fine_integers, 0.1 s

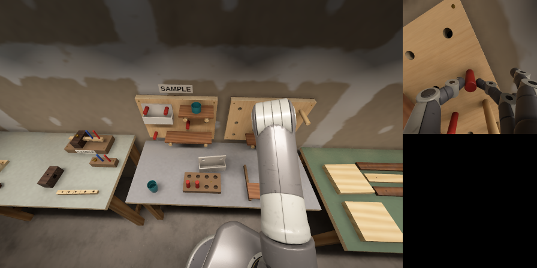R 770 188 402, 90 44 2, 21 -45 87, 22, tips 0 -23 175, 30 96 176, 0 23 178, -30 108 170. Base. Head 28 50. Camera 8 193 1044, 57 30 -77, 47 -88 0
77014,18761,40218,14241,13365,19019,2231,0,-2291,17550,3034,9613,17582,0,2270,17812,-3034,10825,17016,0,0,0,4885,8739

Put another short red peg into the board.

77289,18918,40201,14248,13372,19008,2761,0,-2510,17549,3034,9553,17597,0,2570,17812,-3034,10809,17041,0,0,-1,4882,8738
